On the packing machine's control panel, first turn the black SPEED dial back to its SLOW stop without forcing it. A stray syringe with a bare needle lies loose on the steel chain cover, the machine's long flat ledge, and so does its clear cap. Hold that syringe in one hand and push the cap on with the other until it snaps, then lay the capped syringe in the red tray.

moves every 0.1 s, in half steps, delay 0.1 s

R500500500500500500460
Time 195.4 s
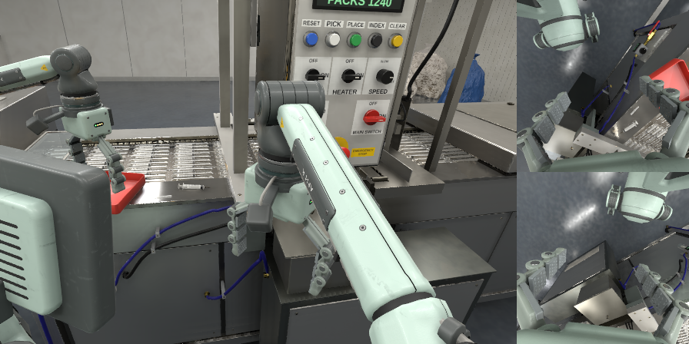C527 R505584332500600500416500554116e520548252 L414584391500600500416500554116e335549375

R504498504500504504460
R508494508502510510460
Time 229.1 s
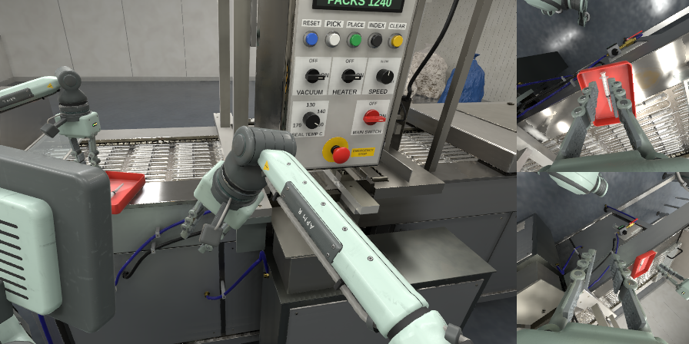C527 R472589356457584533420448530028e533558260 L385601432500600499400500509020e323564381

done
